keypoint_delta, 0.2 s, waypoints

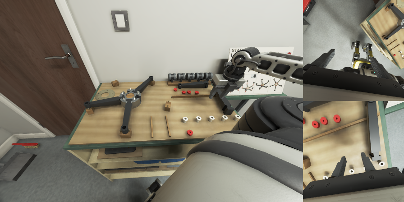R 339 341 404, 0 99 13, 100 0 -3, 46. L -342 -36 -27, 0 100 0, 79 0 62, 110. Base. Head -38 43. Camera 450, 0 68 73, 100 0 0

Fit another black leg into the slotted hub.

R551515501502501504502500503 L500500500 B500500500
